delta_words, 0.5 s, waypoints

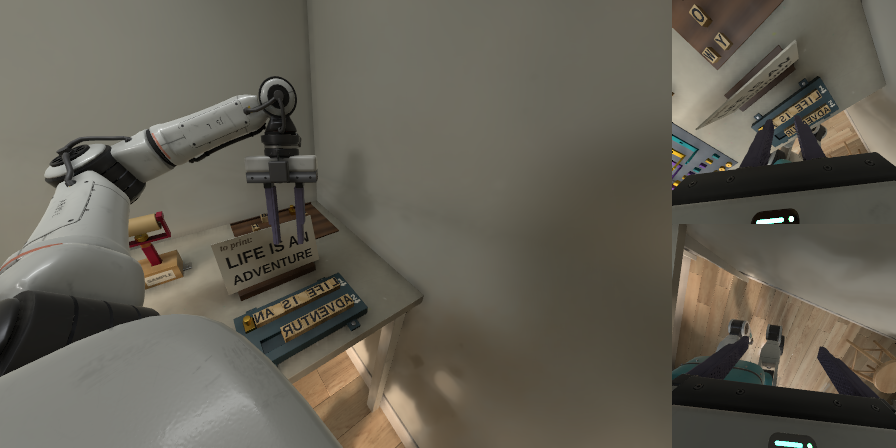R 272 226 -75, 0 100 0, 70 0 -71, 128. L -100 288 380, 1 97 -25, 100 0 2, 39. Base. Head 45 34. Camera 452, 0 56 83, 100 0 0

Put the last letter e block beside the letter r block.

R right 0 L left 5 up 25 away 117 tipaway 3 ccw 42 tipleft 1 B500500500 E499500
